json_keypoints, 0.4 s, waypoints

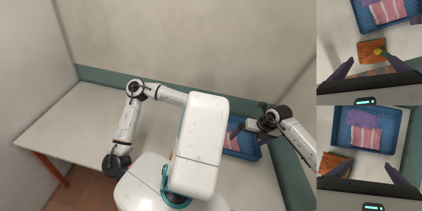R 517 -171 247, 21 7 -97, 33 -94 0, 125. L 361 37 248, 14 3 -99, 18 -98 0, 125. Base. Camera -123 -17 887, 63 36 -69, 55 -83 7
{"right": {"points": [491.8, -179.9, 364.1, 493.2, -103.0, 247.0, 541.5, -239.4, 247.4]}, "left": {"points": [344.4, 33.4, 366.4, 374.1, -34.6, 247.4, 347.7, 107.8, 247.7]}, "base": [0.0, 0.0, 0.000]}

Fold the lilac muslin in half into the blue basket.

{"right": {"points": [472.0, -183.8, 369.4, 468.4, -107.1, 251.2, 516.6, -247.0, 251.5]}, "left": {"points": [311.6, 25.5, 371.7, 334.2, -45.0, 251.9, 307.2, 100.0, 252.2]}}
